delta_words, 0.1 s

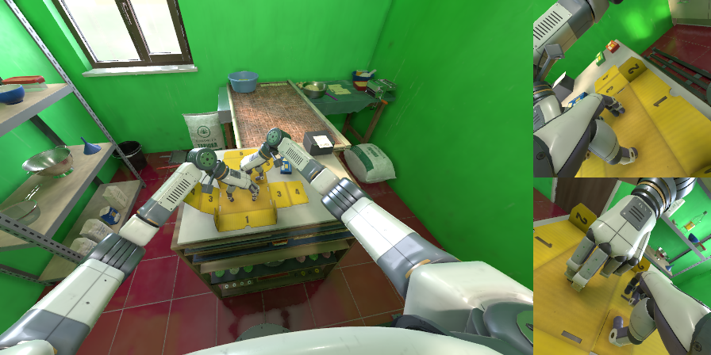R -72 553 522, -8 100 -1, -99 -8 -15, 29, tips 17 17 107, 16 77 107, 6 44 74, -10 40 66, -22 39 60. L -92 544 422, 0 100 1, -99 0 -13, 69, tips 15 -5 124, 23 -88 125, 6 -90 125, -10 -40 65, -22 -39 58. Base. Head -9 46. Camera 573, 0 72 70, 100 0 0

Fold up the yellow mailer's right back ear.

R right 5 up 3 away 1 tipaway 0 close 1t500500500i500500500m500500500r500500499l500500500 L left 3 down 19 near 1 tipnear 1 tipleft 1 open 5t500503501i500497500m500498501r500500500l501500499 B500500500 E501500
